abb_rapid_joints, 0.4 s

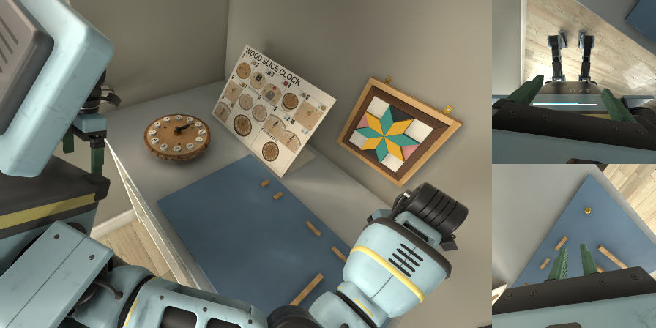R joints 136 85 -74 65 -99 113 -137, 406 -712 107, 1 2 -100, -90 -43 -2, 24. L joints 141 6 -69 107 -48 100 -82, 284 -26 176, -38 1 -93, -21 -97 8, 110. Torso joints 227. Base. Camera 62 -487 624, 66 20 -73, 41 -91 12
T_ROB_R: MoveAbsJ [136.4,85.1,-73.5,65.1,-99.1,112.8,-137.0], vmax, fine, tool0;
T_ROB_R: g_MoveTo 24.4;
T_ROB_L: MoveAbsJ [141.5,6.3,-69.4,107.1,-47.9,99.6,-82.1], vmax, fine, tool0;
T_ROB_L: g_MoveTo 110.0;
Set_torso [226.7];
Set_base [0.0,0.0,0.0];

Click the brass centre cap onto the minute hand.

T_ROB_R: MoveAbsJ [134.8,82.7,-77.6,47.4,-101.8,104.7,-146.6], vmax, fine, tool0;
T_ROB_L: MoveAbsJ [140.9,6.3,-69.5,107.3,-48.3,99.6,-82.1], vmax, fine, tool0;
Set_torso [229.4];
Set_base [-0.1,-0.1,0.0];
